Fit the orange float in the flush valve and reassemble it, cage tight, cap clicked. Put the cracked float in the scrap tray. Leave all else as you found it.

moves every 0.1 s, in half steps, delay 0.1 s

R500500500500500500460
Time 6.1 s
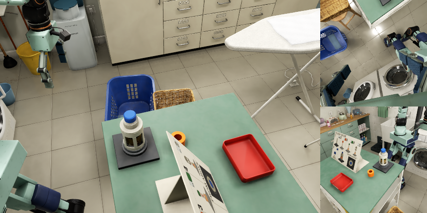C547 R406644427497600496496496400138e377544352

R507500495501502498460
R519498487501506498460
R539496476504508498460
R560494464504510498460
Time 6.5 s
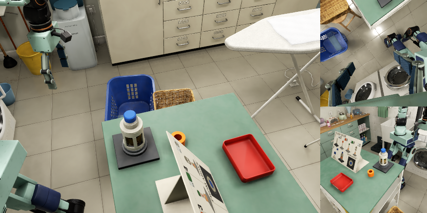C547 R409644425498600497493497400109e377544351

R574492453504514498468
R584492448503514497500
R589492445501512498500
R592492445501512498500
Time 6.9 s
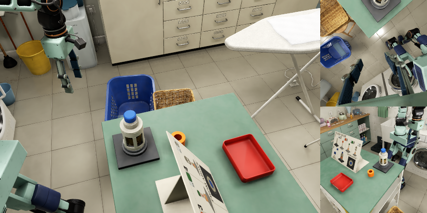C547 R425642414500600500484500401070e377543346

R589492445498514499500
R589490445498514499500
R588492446500512500500
R589492445500512500500
